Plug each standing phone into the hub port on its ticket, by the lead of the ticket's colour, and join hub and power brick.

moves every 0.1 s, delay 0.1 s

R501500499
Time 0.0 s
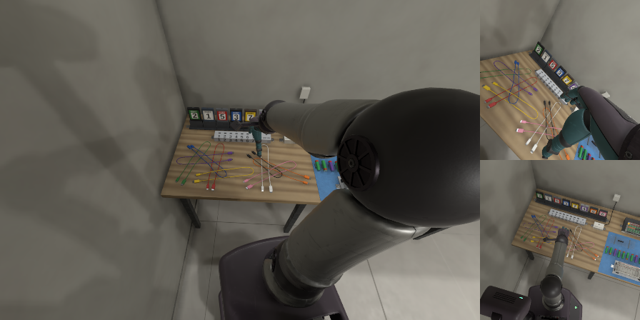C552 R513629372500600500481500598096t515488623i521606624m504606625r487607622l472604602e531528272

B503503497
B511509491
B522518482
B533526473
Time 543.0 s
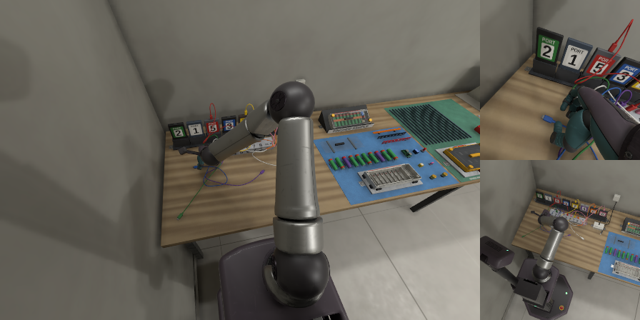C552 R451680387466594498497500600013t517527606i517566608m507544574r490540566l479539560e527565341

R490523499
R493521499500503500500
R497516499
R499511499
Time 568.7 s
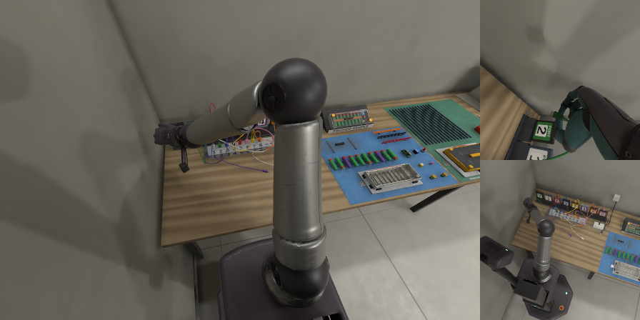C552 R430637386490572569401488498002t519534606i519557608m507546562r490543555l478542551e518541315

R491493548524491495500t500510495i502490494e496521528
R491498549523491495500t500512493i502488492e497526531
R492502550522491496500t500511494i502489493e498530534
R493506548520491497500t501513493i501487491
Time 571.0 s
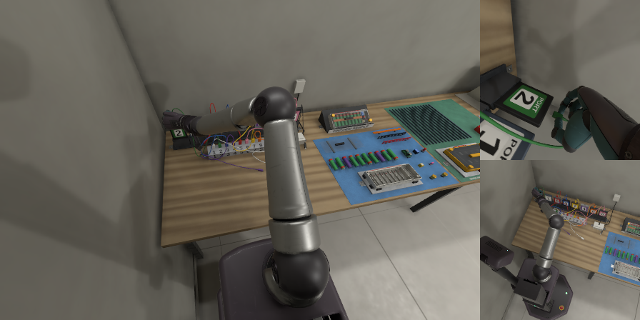C552 R424644425478534591403501476002t519534606i520557608m507546562r490543555l478542551e519569342

R502504499
R501504499
R501502499
R501501499
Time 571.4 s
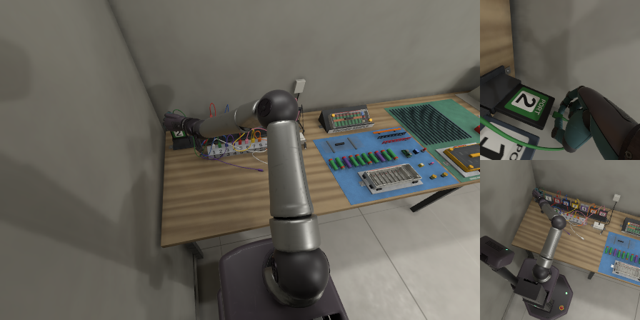C552 R424645425475532591403497475002t519534606i520557608m507546562r490543555l478542551e521572345

hold
hold
Rt502511494i501489493
Rt502513493i502487492
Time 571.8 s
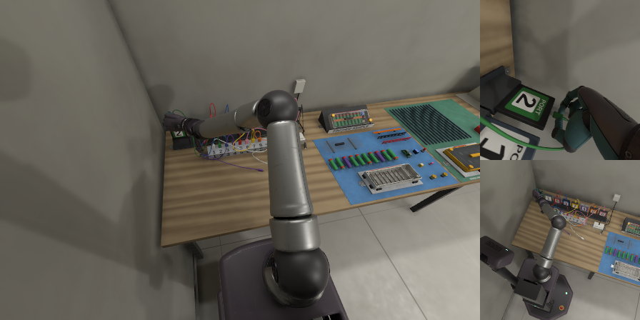C552 R424645425475532591403496475002t518534606i519557608m507546562r490543555l478542551e521573345

Rt502516491i503485490
Rt503518489i504483488
Rt503521487i505481486
R501500500t503522486i505480485
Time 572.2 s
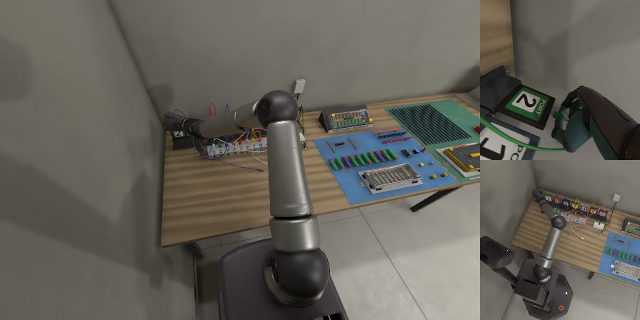C552 R424645425475532591403497475002t518534606i518557608m507546562r490543555l478542551e521573345

R500501500
R499501501
R499501502
R499501501
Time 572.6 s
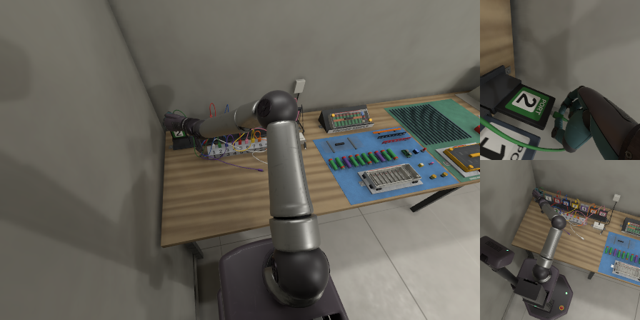C552 R424645425475532591403497475002t519534607i518557608m507546562r490543555l478542551e521573345

R501501500
R501501499
hold
hold
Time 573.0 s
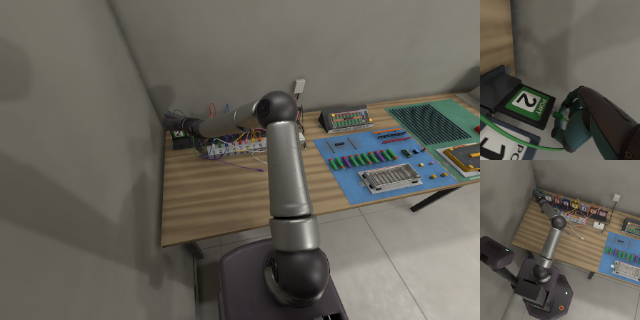C552 R424645425475532591403497475002t519534607i518557608m507546562r490543555l478542551e521573345

R501502498501497500500e510510506
R501502498501494499500e518516510
R500503498501490499500
R501502499501490498500
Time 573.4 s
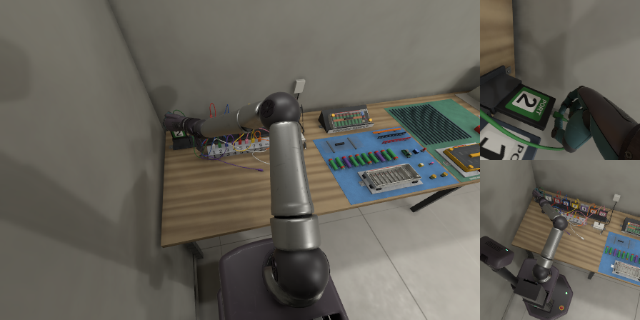C552 R423645425472532591404497471002t519534607i518557608m507546562r490543555l478542551e523575346

R501502500501496499500
R501502500501503499500
R500503499501510499500
R500503499501514499500
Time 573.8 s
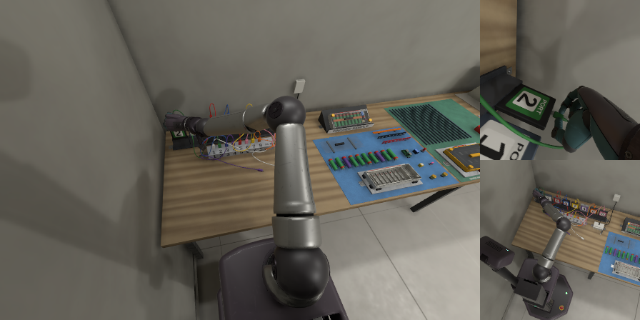C552 R423646425469531590405499468002t519534607i518557608m507546562r490543555l478542551e528579348

R501503499500515500500
R501502500500514500500
R502503500500507500500
R502503499500500500500
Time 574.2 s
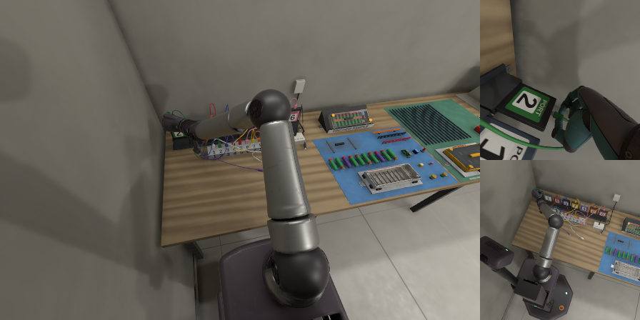C552 R423646425482531593402499481002t518534606i518557608m507546562r490543555l478542551e516571344

R503503499500494500500
R503502500500492500500
hold
R502502500500496500500
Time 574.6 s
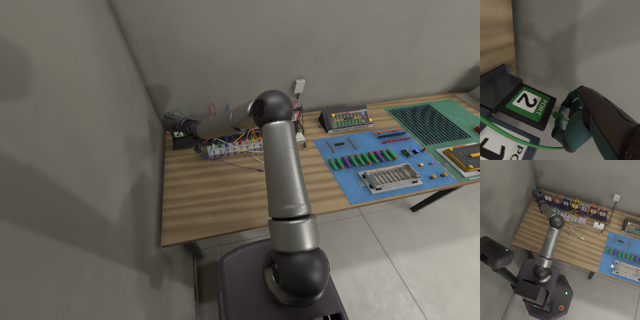C552 R423646425478531592403499477002t519534606i518557608m507546562r490543555l478542551e518572344

hold
hold
hold
hold
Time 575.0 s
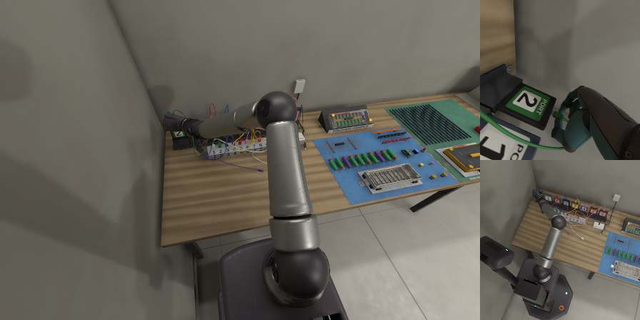C552 R423646425475531592403498474002t519534606i518557608m507546562r490543555l478542551e521574345

R501504499500497499500
R501504499500494499500
R502504499499494499500e519517510
R502505500499496499500e514513507
R501505499499502499500e495500499
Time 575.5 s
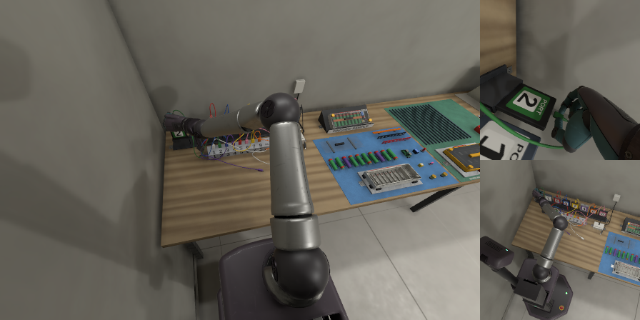C552 R423646425472531591404499470002t519534606i518557608m507546562r490543555l478542551e524576347

R500505499500508499500e476487491
R500505498500511499500
R501505499500511499500
R501505499500505500500
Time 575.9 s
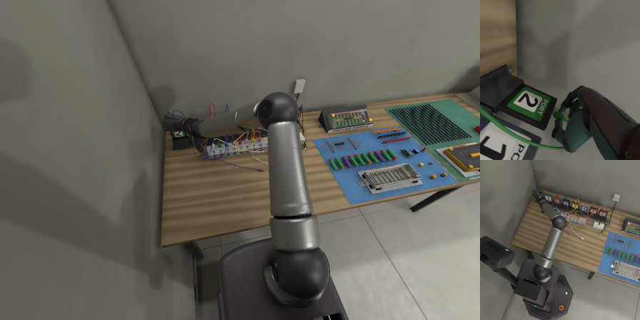C552 R423646425476532592403500475002t518534606i518557608m507546562r490543555l478542551e520574346

R502505499500498500500
R502506499500495500500
hold
R502507499500497499500
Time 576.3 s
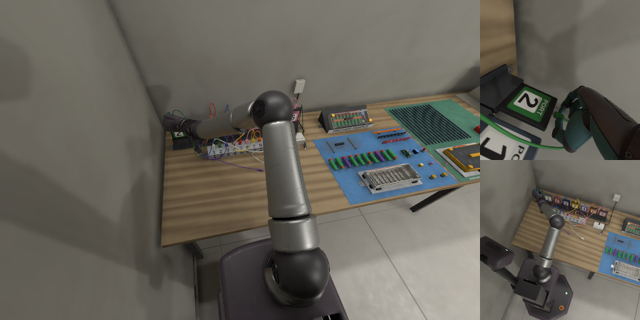C552 R423646426478531592403499477002t518534606i518557608m507546562r490543555l478542551e519573345

hold
hold
hold
hold
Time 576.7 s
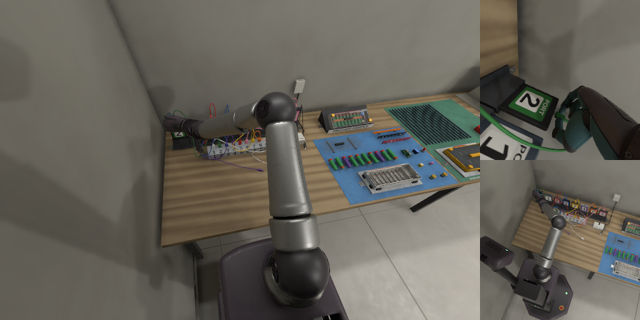C552 R423647426476531592403500474002t518535606i519557608m507546562r490543555l478542551e520575346

hold
hold
hold
hold
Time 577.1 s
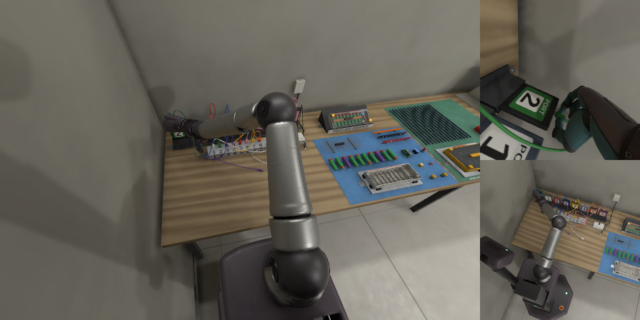C552 R423647426476531592403500474001t518535606i519557608m507546562r490543555l478542551e521575346

hold
R501504498502500500500
R501505498503500499500
R501507497505500499500
R501509497
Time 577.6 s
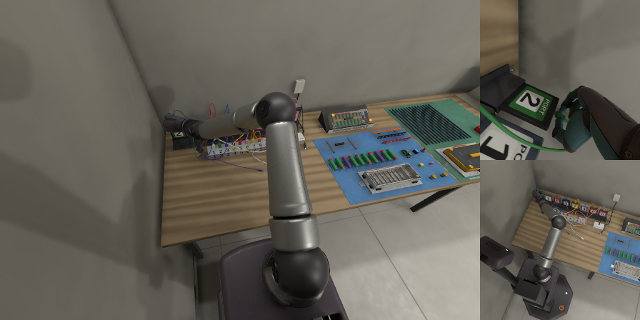C552 R423647426476530592403500474001t518535606i519557608m507546562r490543555l478542551e520575346

R501510497503501499500
R501511498
R501511498
hold
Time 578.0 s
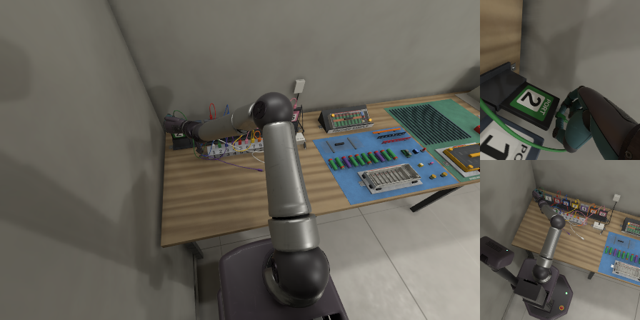C552 R423647426476526594403502475001t517535606i518557608m507546562r490543555l478542551e518575346

hold
R501511497500500499500
R501512497501500499500
R501514497
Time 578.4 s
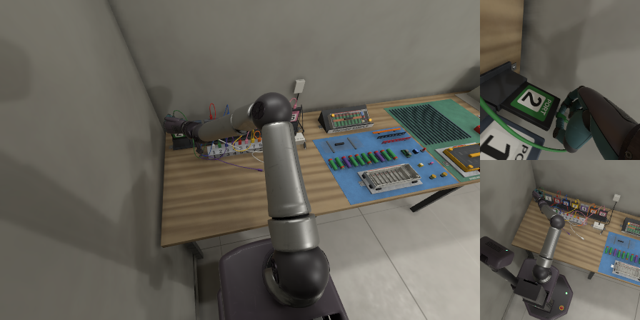C552 R423648426476525594403502475001t516535606i518557608m507546562r490543555l478542551e517575346

R501515497501500499500
hold
Rt505519488
hold
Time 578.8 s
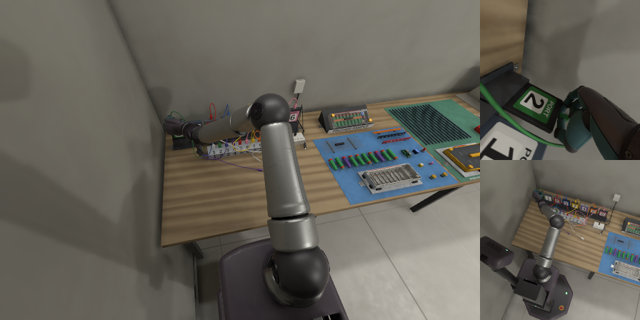C552 R423649426476524594403502475000t515536605i519556607m507546562r490543555l478542551e517576346

hold
hold
R503510498
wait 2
R502511498
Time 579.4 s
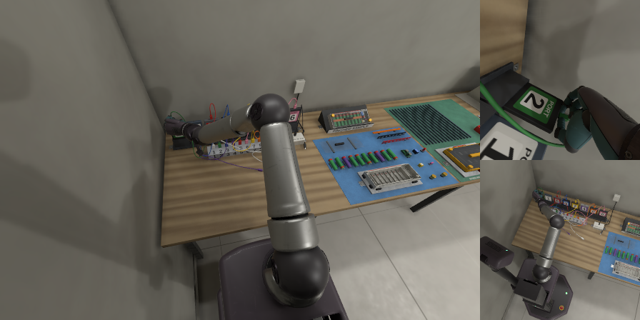C552 R423649426476523594403502475000t514536604i519556607m507546562r490543555l478542551e517576346

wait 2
R502509498t504515492i503485491
R502507498t501505498i501494498
R503505498t500499500i500501500
R502503497t501497500i500503500
R502502496t501495500i500504499
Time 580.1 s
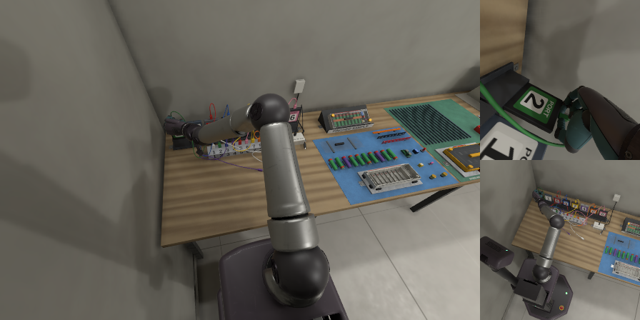C552 R423649426476524594403502475001t514536605i518558608m507546562r490543555l478542551e517576346

R502501494t502491501i499509500m500499505r500498503l500498504
R503499490t502494501i499509500m500499506r500498506l500499503
R504496485i499509501m500500506r500499504l501498505
R506491477500499499500m500500506r500499506l500500503
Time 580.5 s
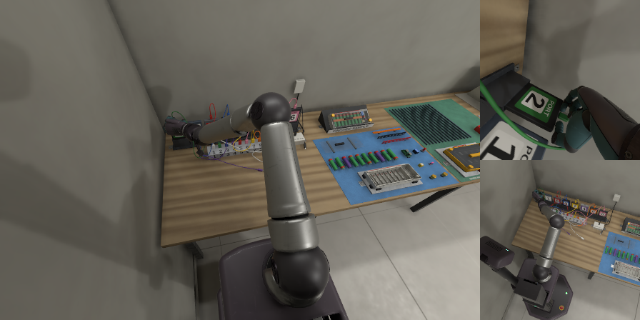C552 R424649424477525594403503475013t516527606i518565607m507545566r490541559l478540554e517574345

R508487469499499499500t501501500i500502500m500499505l500500503
R510484462496498497500i500498500m500499504r500500504l500500502e510469482
R511484456493496494500i500496500r500500502
R511484452489494491500l501500501
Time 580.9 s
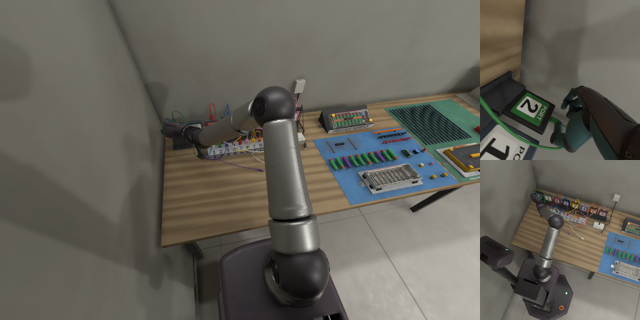C552 R426646414476527593404504474014t517528606i517569608m507544573r490540565l478540558e520565339

R512485449487492489500l501500501
R514487449485491487500
R516489450483490486500l500499501
R520492452483490484500
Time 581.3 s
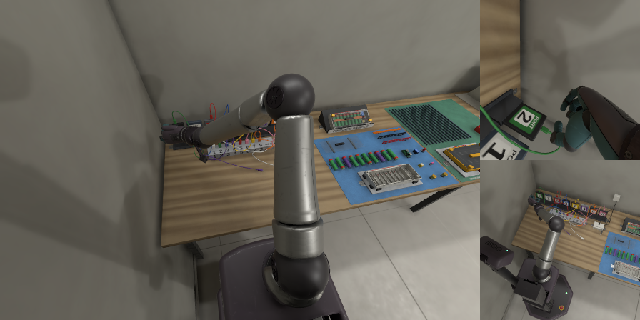C552 R429642399472543586407511465012t517528606i517566608m507544574r490540566l479540559e528555332

R524494455483490484500
R530496458484490484500
R535499461484489484500e556519507
R541502465484489484500
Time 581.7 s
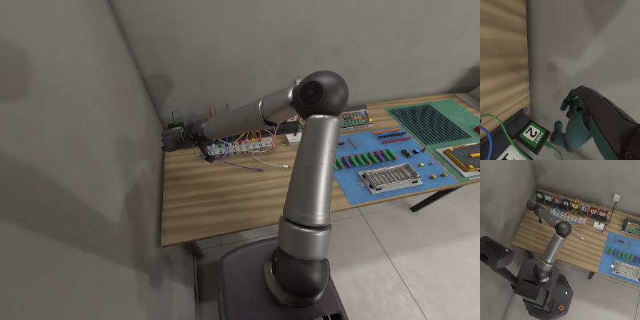C552 R434642386472560575413518454012t517528606i517566608m507544574r490540566l479539559e540555332

R545505468484488484500
R550508472484487484500
R553510476484487484500
R556512480484487484500
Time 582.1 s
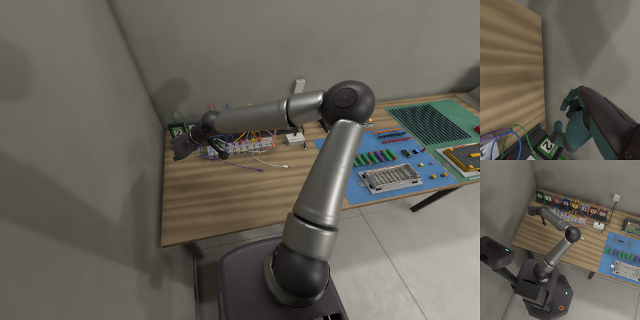C552 R447644374476576561423523441012t517528606i517566608m507544574r490540566l479539559e555561333

R558514483484487484500
R559516487484487484500
R560517490484487484500
R559518494484487484500
